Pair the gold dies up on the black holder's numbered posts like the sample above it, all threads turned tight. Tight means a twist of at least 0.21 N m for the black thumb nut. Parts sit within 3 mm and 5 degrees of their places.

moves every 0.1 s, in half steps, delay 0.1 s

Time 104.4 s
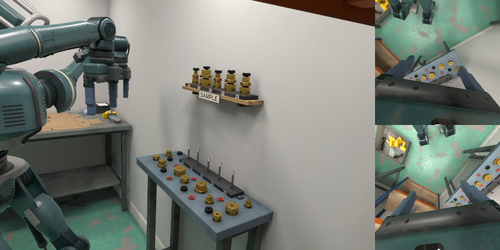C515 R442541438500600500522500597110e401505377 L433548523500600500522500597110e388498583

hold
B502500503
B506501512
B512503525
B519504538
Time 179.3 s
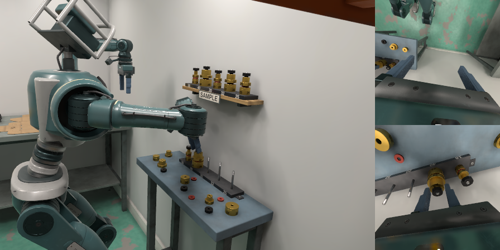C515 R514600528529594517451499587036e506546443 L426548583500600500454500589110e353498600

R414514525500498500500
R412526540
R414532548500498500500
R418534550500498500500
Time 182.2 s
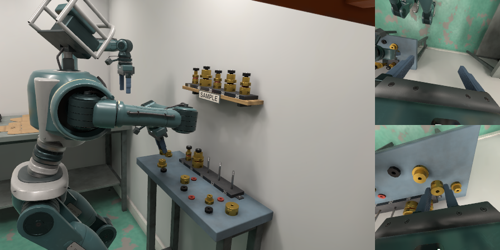C515 R480608541529594519448499586031e500551467 L426548583500600500454500589110e353498600

R579470445e521486419
R579470445
R579470442
R580470444
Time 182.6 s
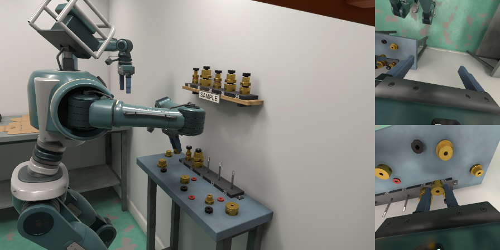C515 R497601530529594519448499586031e505547450 L426548583500600500454500589110e353497600

R579470445
R579472445
R583480449
R585492455
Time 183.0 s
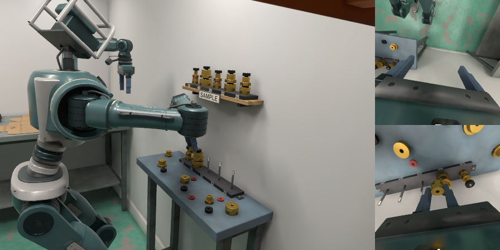C515 R516595517529594519448499586031e506543431 L426548583500600500454500589110e353498600

R576504467
R558512480
R532510492
R512504497
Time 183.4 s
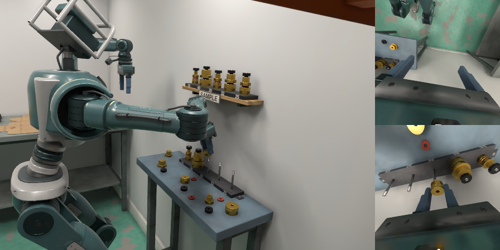C515 R529596512528594519448499586031e505544426 L426548583500600500454500589110e353497600

hold
hold
R498516501
R500534500
R500554500
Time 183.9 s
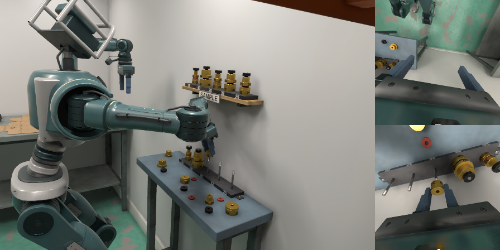C515 R529599512529594518448499586031e505546426 L426548583500600500454500589110e353497600

R500564500
R500572500
R500566500
R498542501
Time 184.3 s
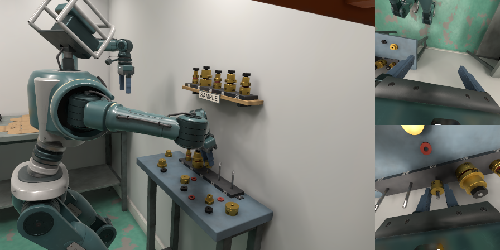C515 R529612512529594518448499586031e504552427 L426548583500600500454500589110e353497600

hold
R500500500
hold
hold
hold
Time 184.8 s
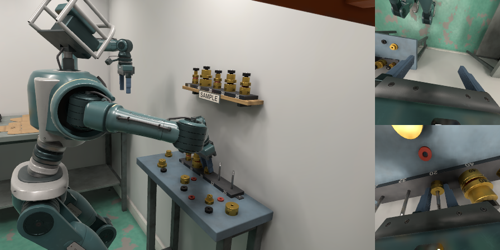C515 R529616512529594519448499586031e504553427 L426548583500600500454500589110e353497600

R500500500500500500510
R500500500500500500509
hold
hold
R490496495
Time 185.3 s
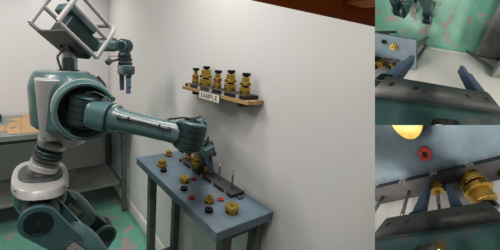C515 R529616512529594519448499586040e504553427 L426548583500600500454500589110e353497600

R473490483
R457490472500500500497
R444498462
R446508463
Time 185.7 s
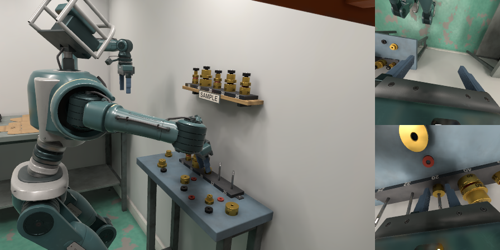C515 R522614508529594519448499586037e503552421 L426548583500600500454500589110e353497600

R458512470
R473512479
hold
hold
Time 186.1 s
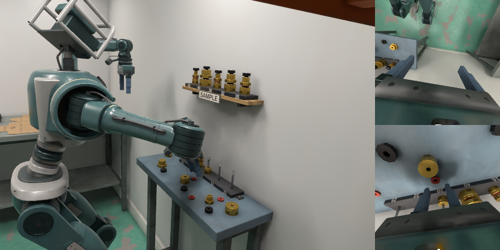C515 R515616502529594519448499586037e502553417 L426548583500600500454500589110e353497600

hold
hold
R500514500
R498526501499498498500
R498526501
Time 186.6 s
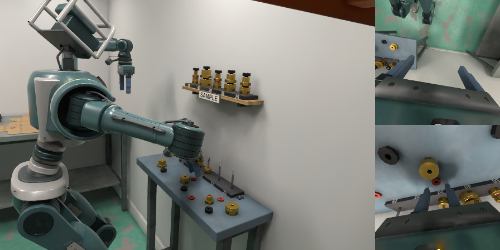C515 R515617502529594519448499586037e502553417 L426548583500600500454500589110e353497600

R500518500
R500510500
R500504500500500500463
hold
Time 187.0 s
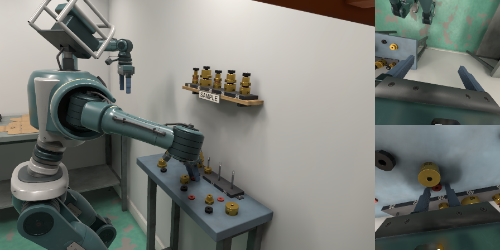C515 R514621502529594518448500585037e502555418 L426548583500600500454500589110e353497600

R500500500501502502500
hold
R500500500500502500500
hold
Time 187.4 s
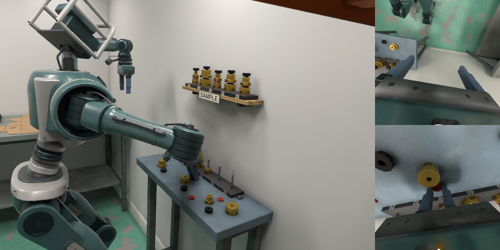C515 R514621502529594519448499586023e502555417 L426548583500600500454500589110e353497600

hold
hold
hold
R504470502
R509438506
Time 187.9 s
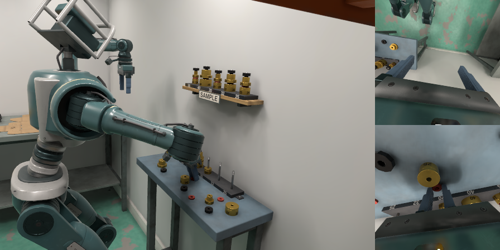C515 R514621502529594518449499586023e502555418 L426548583500600500454500589110e353497600

R522418512
R533414520
R545418527
R549430531
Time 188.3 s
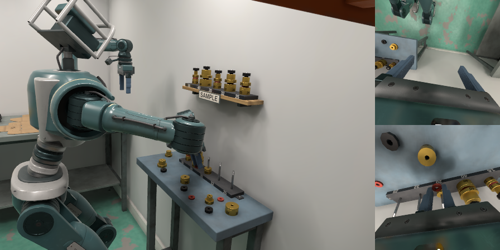C515 R519606504529594518449499586023e503549419 L426548583500600500454500589110e353497600

R549466533e510476539
R543498532e508492535
R526510519
R510504508
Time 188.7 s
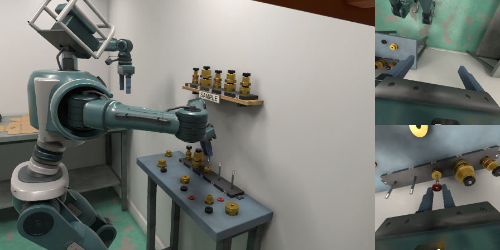C515 R528598511529594518449499586023e505544426 L426548583500600500454500589110e353498600

hold
hold
R500510500
R502520499
